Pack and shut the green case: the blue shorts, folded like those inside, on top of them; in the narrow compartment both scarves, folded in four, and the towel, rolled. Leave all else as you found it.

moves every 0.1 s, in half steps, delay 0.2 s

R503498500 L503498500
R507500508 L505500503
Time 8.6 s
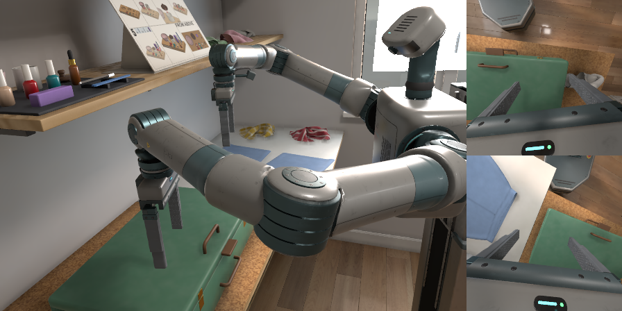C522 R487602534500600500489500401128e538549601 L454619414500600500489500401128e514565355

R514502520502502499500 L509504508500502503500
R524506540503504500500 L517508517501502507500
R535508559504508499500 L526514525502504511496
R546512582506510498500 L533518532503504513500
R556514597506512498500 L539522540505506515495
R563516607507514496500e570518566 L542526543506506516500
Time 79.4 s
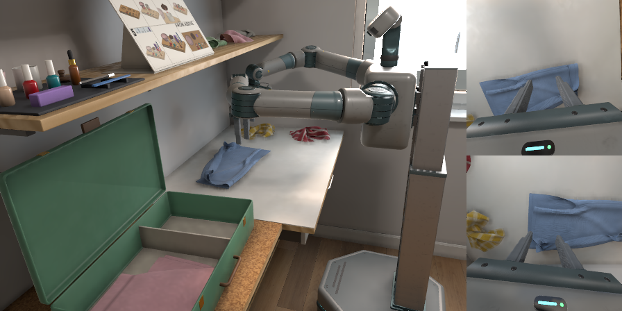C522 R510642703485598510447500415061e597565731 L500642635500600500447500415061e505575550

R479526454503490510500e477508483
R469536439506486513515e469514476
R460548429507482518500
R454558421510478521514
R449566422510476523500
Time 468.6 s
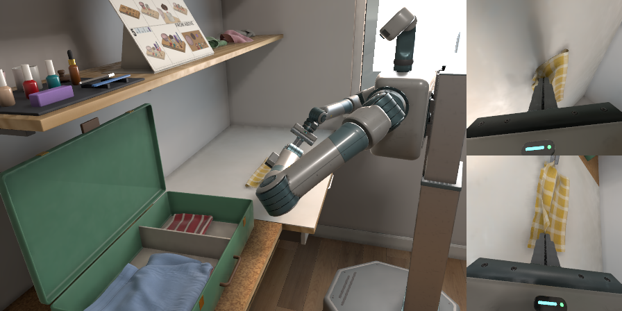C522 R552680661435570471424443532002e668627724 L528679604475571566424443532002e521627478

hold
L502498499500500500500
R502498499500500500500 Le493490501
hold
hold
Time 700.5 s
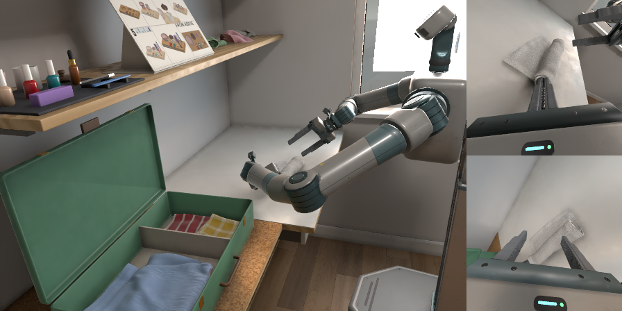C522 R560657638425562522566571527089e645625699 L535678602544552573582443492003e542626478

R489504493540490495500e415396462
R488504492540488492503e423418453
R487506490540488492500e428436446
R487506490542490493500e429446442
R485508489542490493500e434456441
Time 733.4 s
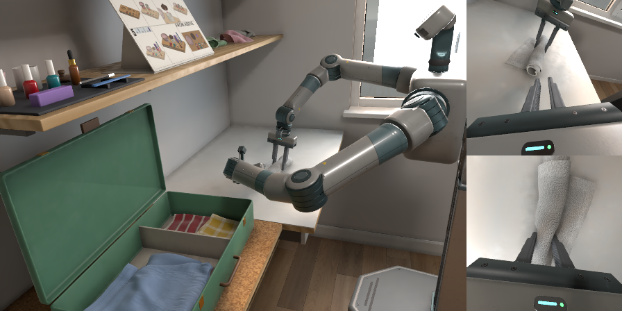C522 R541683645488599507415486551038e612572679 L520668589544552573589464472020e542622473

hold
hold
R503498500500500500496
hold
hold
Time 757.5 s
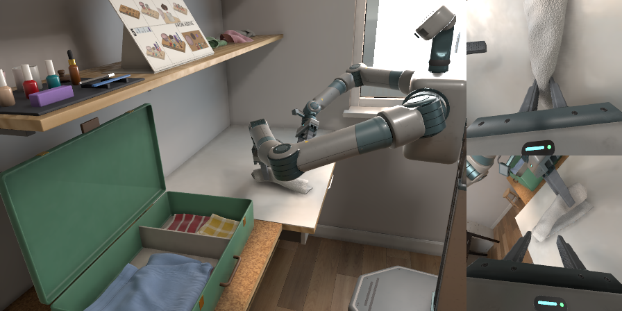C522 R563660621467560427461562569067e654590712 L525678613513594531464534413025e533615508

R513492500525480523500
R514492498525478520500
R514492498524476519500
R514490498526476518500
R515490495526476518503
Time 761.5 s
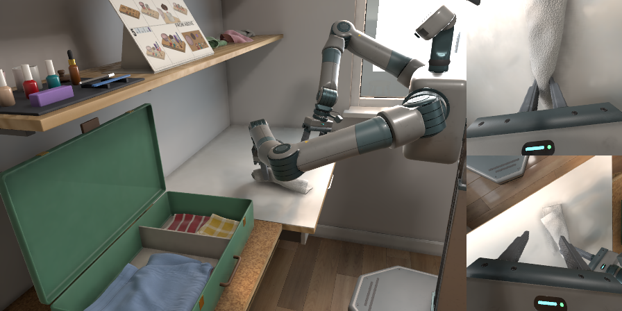C522 R568656607470595496420473447079e618536668 L525678613513594531464534413025e533615508

R490502479527474498500
R492504478526476493500
R489506478528478489503e465494416
R490512477527478485500
R488516476528480484500e457526426
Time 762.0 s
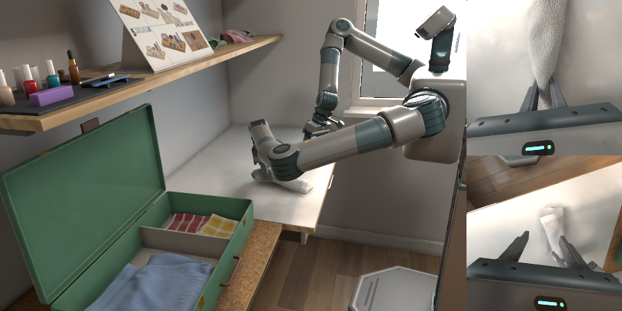C522 R565657603471595508430485430079e612533653 L525678613513594532464534413025e533615508

R486522475528480484500e453548443
R485524473528480484500e450568454
R482526473528480484500e449578456
R484528472527480482500e451586458
R485528473525480484500e456584461
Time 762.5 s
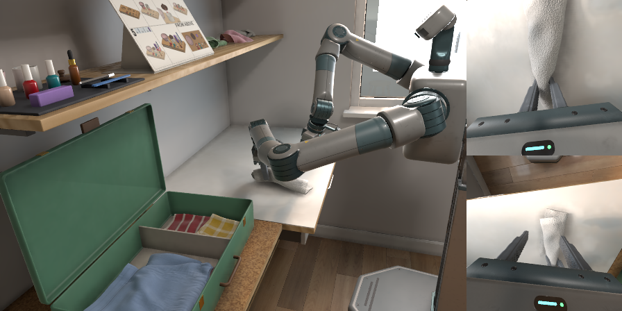C522 R562661598480595524441507420082e604537639 L525678613513594532464534413025e533615508

R486524475524482485500e462582464
R487520482519486489500e470570471
R490514485515490493500e478556477
Re487536488
hold
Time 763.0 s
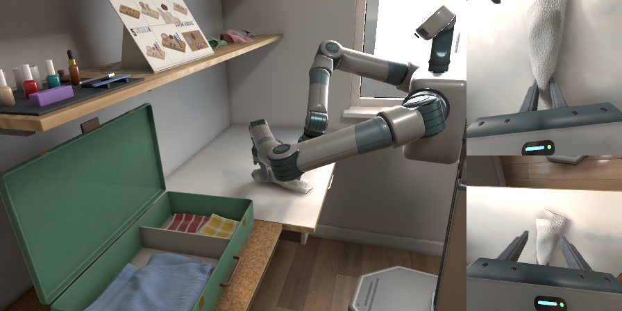C522 R558666593486592537453527416082e595553632 L525678613513594532464534413025e533615509

hold
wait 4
R503498503
hold
hold
R501504504500500500506e497516508
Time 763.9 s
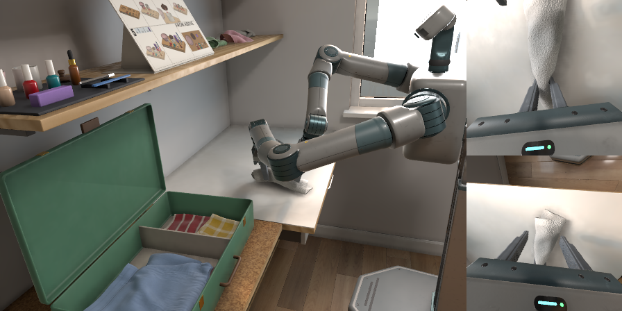C522 R558667592486591539454529416082e594557630 L525678613513594532464534413025e533615509

R500510506500500500514e495530515
R496520511e493548529
R492528515498498501500e493564538
R490536519
R490542519
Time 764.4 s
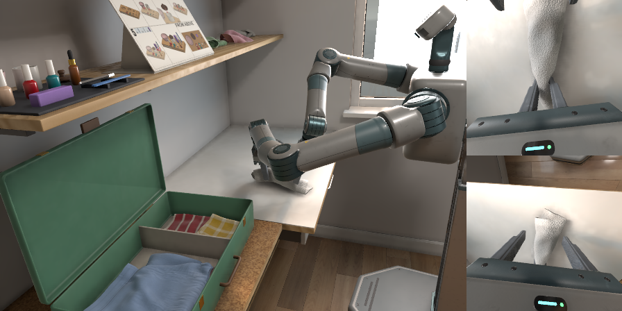C522 R557669593486591539454529416096e593560632 L525678613513594532464534413025e533615509

R490542516
R492540512498500501503
R492532509e497536508
R495524507e498538513
R498514504e499528511
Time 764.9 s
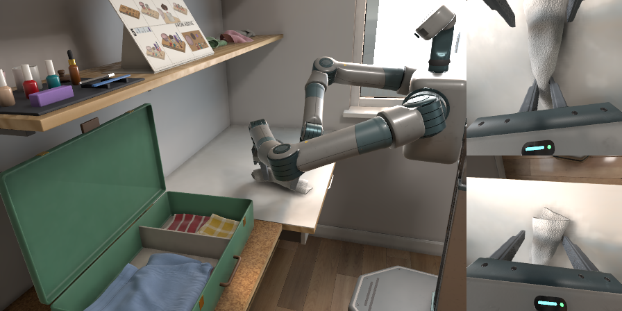C522 R555677596486591538455528415099e592569637 L525678613513594532464534413025e533615508

Re498520504
hold
hold
hold
hold
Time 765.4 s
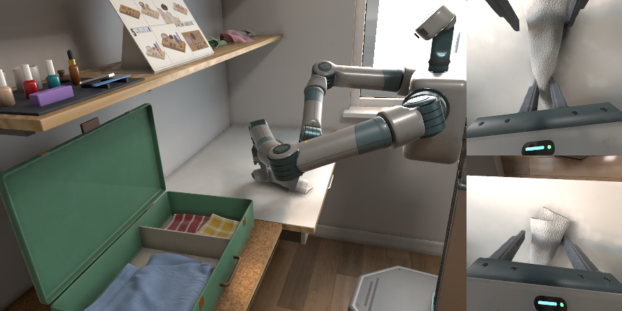C522 R554679597486591538455528415099e592573638 L525678613513594532464534413025e533615508

hold
R503498503500500500495
hold
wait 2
R504500502500500500492
hold
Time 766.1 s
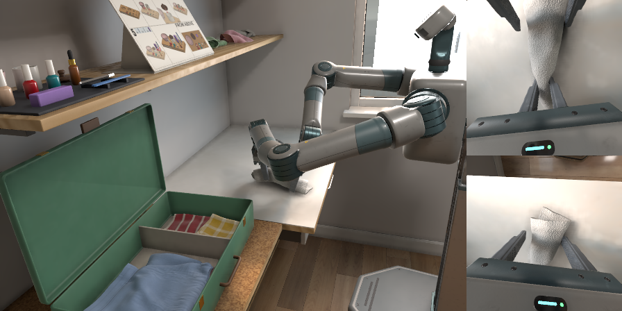C522 R554680597486591538455528415094e592573638 L525678613513594532464534413025e533615508

R505502503500500500492
R504502505
R505504506500500500492
hold
R505502506500500500492
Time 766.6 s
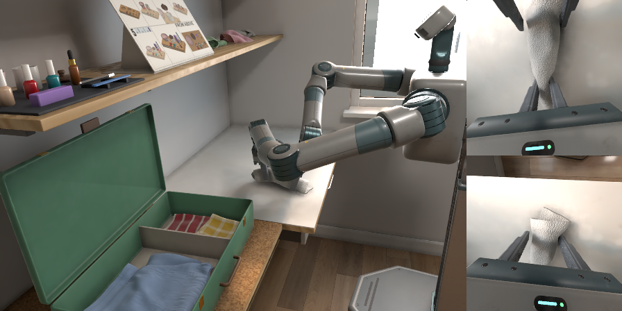C522 R554680598486591538455528415069e592574639 L525678613513594532464534413025e533615508

R505502506
R504502507500502500492
R504502507
R504502507500500500492
R505502506
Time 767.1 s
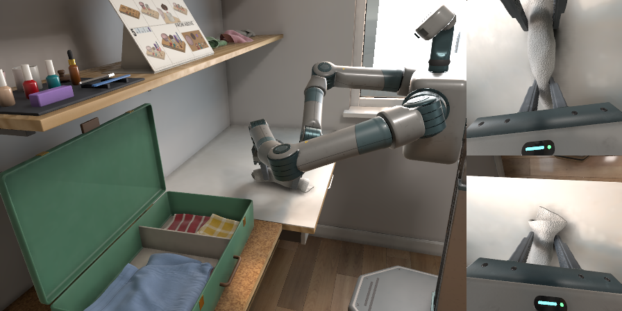C522 R555681599486591538455528415054e592574639 L525678613513594532464534413025e533615508

R504502505498500501492
hold
R504500502500500500492
hold
R503498500500500500496
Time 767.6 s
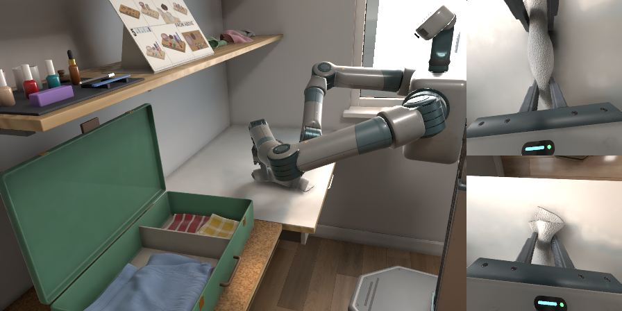C522 R555682600486592538454528415030e593574640 L525678613513594532464534413025e533615508

R503500500
hold
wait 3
R503496500498500501500 L503496500498500501500
R503494500497498503500 L502494499494500502500
R503490500493496504500 L502492499490500503500
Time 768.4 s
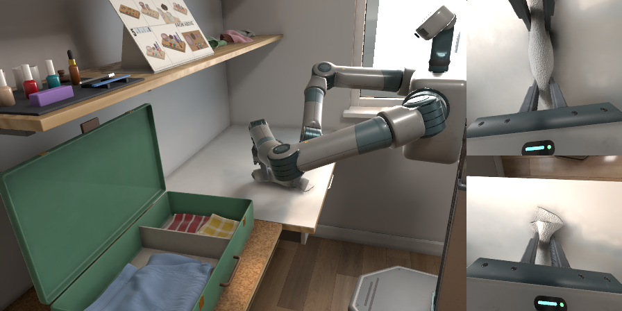C522 R555682600486591538455528415027e593575640 L525678613513594532464534413025e533615508

R502488499491496505500 L500492497484502506500
R502484499487494506500 L502490496480502507500
R499482498485494507503 L500488494477502510500
R500482497482494507500 L500488494477500510500
R500482497482494507500 L499488493475500511500
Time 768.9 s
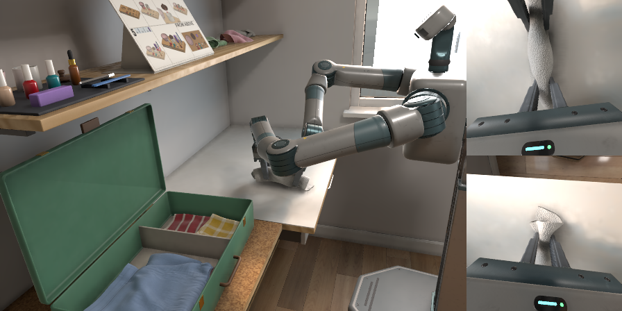C522 R555680599483593533456522413027e594573644 L525677613511597523462525411025e532613512

R500482497482492507500 L500490494474500509500e499468554
R500484497482492507500 L499490493474500509503
R499486496482494507500 L500492494474500509500
R500490494482496507500 L499494493475500511497
R500492494484498509500 L501496492475500511500
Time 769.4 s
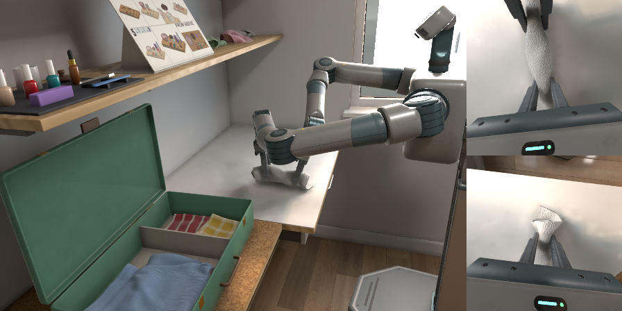C522 R555677599477595520460510409030e597571653 L524675611505600506461508408028e531607522

R500494494484498509500 L499496493475500511500
R502494496482498507500 L499496493474500509500
R502494496482500507500 L500496494474500509500
R502496496482500507500 L499496493472500511500
R500496494481500508500 L500494494472500511503
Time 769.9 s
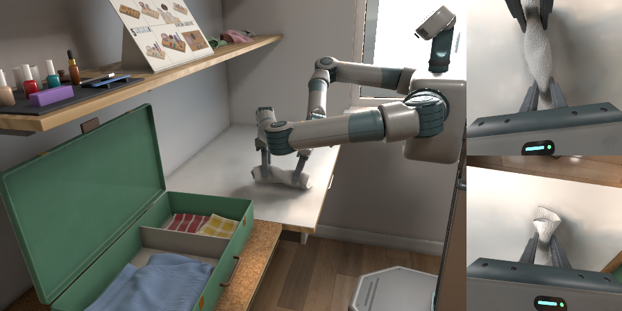C522 R554675598472596509461497408030e601572661 L524675610498599489461489409025e532603531

R500496494481500508500 L501494492474500509500
R500494494481500508500 L499494493475500511497
R499494496482500507500 L499496493475500511500
R500494494484500509500 L500494494475500511500e520478560
R500496494482500507500 L499494493474500509500e522470566
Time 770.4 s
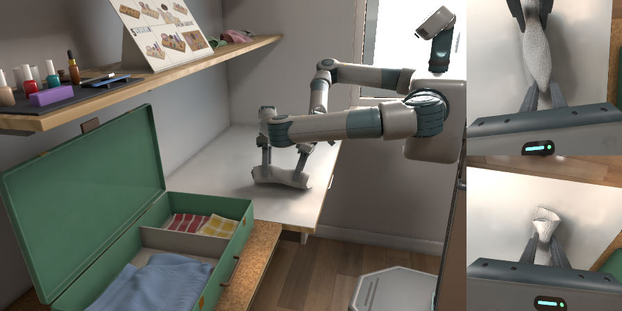C522 R554675597467594497461484409030e605575669 L523674608492596472462471412026e535601542

R500496494482500510500 L500492494474500509500e525462569
R499496496481500508500 L501494492474498509500e526464564
R500496494481500508500 L499492493475498511503e529464567
R499496496482500507500 L499494493475500511500e532472568
R499494493482500507500 L499492493475500511500e535474565
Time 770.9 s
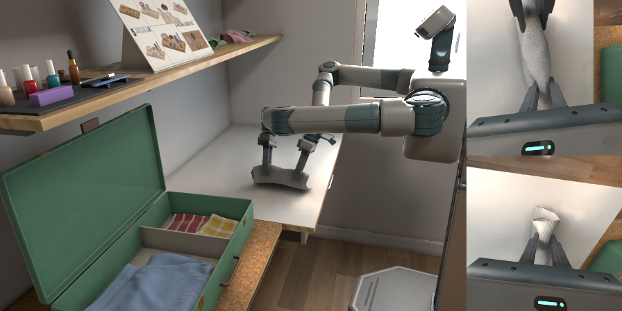C522 R553674596462591486463471412030e609579676 L523674607486588455465453419026e539595554

R499496493484500509500 L501494492475500511497e536490567
R501498492484500509500 L498494491475498511500
R499502493484500509500 L498498489475498511500
R497504490482500507500 L498500489474500509500e540516556
R495506488482500507500 L497502487474500509500e543514556
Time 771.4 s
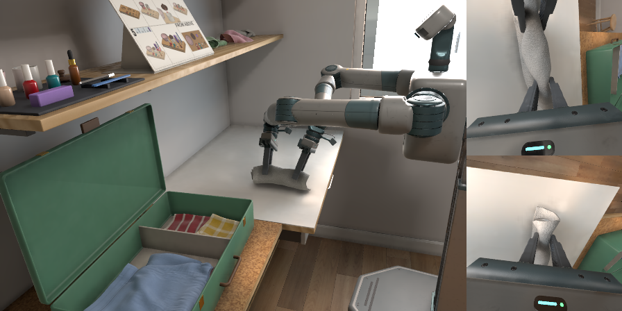C522 R553674595457587476464459416030e614585683 L523673606481578441469438428026e545590565

R495506485482500507500 L497504487475500511500e543520556
R497508484482500507500 L495504485475500511503e542528549
R496510483484500509500 L496508483477500510500
R492516478485500507500 L493512477481500508500
R489518472490500506500 L491516471485500507497
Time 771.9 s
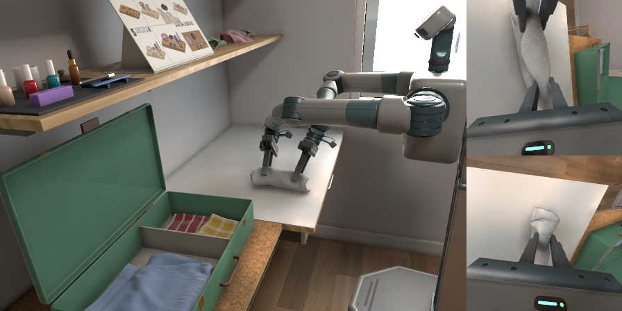C522 R552676593453581465466448422030e618592687 L522674604476565428474424440029e552593575

R488518471493500504500 L490518469
R490516469 L490518469494500502500
R493512477 L493512477
R497506487498500501500
hold
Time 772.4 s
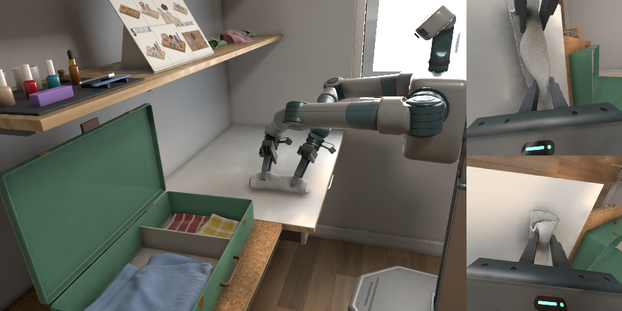C522 R550679588451578460468442425030e619601687 L520678599474558423477419447026e554598577

L502498499500500500503
L502498499
hold
L500498497500500500497
hold
hold
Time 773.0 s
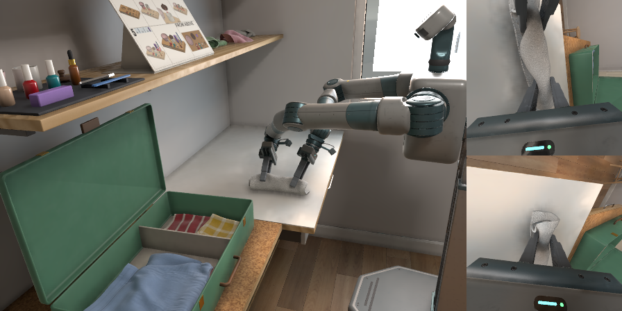C522 R550679587451577460468441426030e619602686 L519678598474557422477418447029e553599577

hold
L503498497
R500500494500500500514 L502496496500500500514
R498494489 L499490490
R496490483500500500533 L497482487500498500529
R493484480502500499500e481480484 L495474485
R497488490503500497516 L500480494506500498516
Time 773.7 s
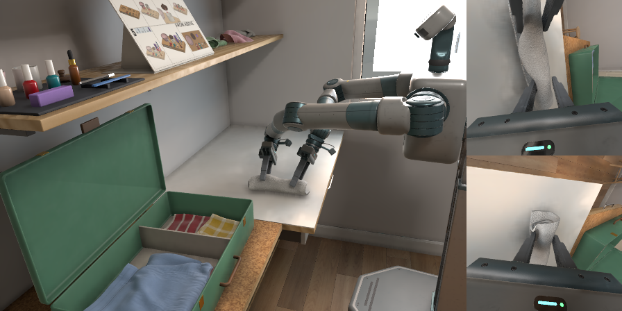C522 R549679586451577460468441426044e618602686 L519678598474557422477418447040e553599576

R499484496 L503476503510500497500
R504490507503500497510 L508484512515500495509
R508488512506500498500 L509484516516500494500
R509490513507500496504 L510488518518500493505
R509492513509500495500 L509492513518500493500
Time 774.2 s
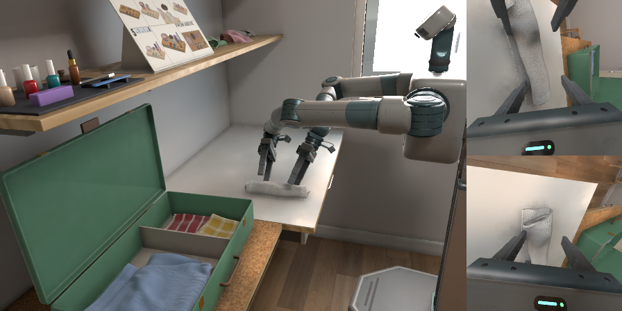C522 R548676584451578460468442425092e616598684 L519674597475561424476421444088e550594573

R506492510510500497504 L508494512520500493505
R505494509510500497500 L506496510520500493500
R507496508510500497504 L505496509520502493505e482480476
R504498507512500495500 L505498509518502493500e486482478
R505498506512500495500 L504500507518502493500
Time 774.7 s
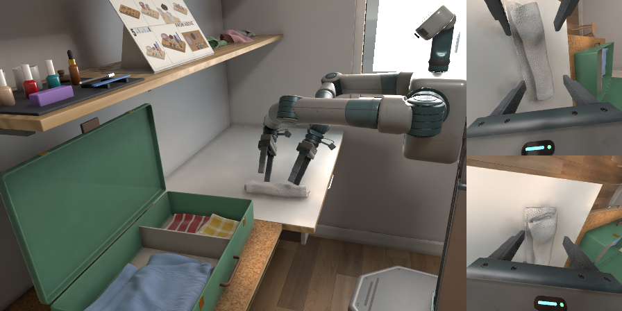C522 R550675587453581465467447422100e615594684 L520672600478571433473429435098e546590568

R504500505512500495500 L505502506518500493500
R504500502512500495503 L504502505519500492503
R503500503512500495500 L503502503519500492500
R503500500509500495500 L504502502519500492500
R503500500509500495500 L503502500519500494500
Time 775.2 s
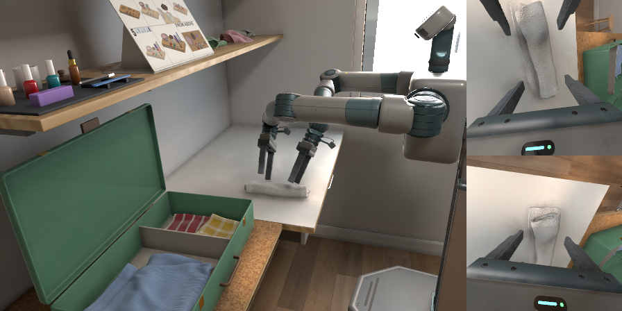C522 R550675589456585471465454418107e612589681 L521673602481579442469439427106e543586563

R503500500509500495500 L504502502519500494503
R501498502512500495500 L501502502519500494500
R503498500512500495503 L501502502518500493500
R503500500512500495500 L502502499519500492500
R503502500510500497504 L502504499519500492503
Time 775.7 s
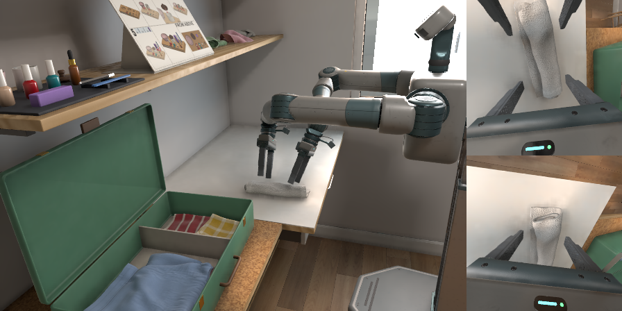C522 R550675589459588477464461415107e610586677 L521673603485587453466451420109e539585555

R501502502510500497500 L502504499519500492500
R502500499510500497505 L500504497518500493500
R502500499512500495500 L502504496518500493500
R502502499512500495500 L500504494518500493500
R502502499510500497500 L500506494516500494500
